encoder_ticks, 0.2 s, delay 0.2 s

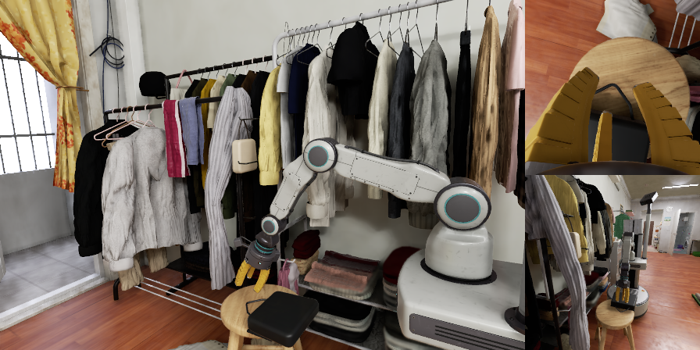R joints -5 65 86 4 154, 645 47 553, 43 3 -90, 47 -86 19, 52. Torso joints 278. Camera 59 824 1069, 54 -83 -15, -84 -54 -5
1996,2788,3021,2089,3798,52,278

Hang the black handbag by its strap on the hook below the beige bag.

1996,2775,3028,2094,3798,50,249
